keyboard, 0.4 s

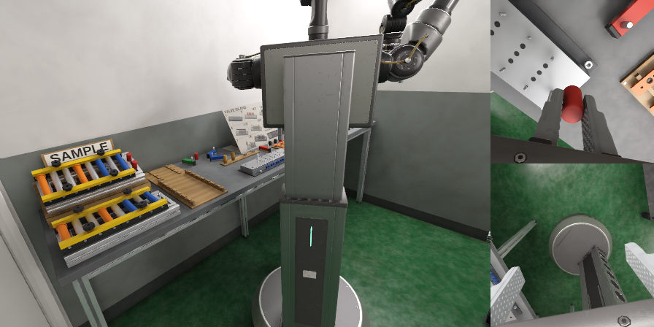R 584 103 1087, 0 100 0, 60 0 -80, 110. L 178 411 1387, 1 100 1, 28 -1 96, 21. Base. Camera 525, -3 38 93, 100 7 0

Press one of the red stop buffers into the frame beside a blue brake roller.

L> a87 s68 q2 x21
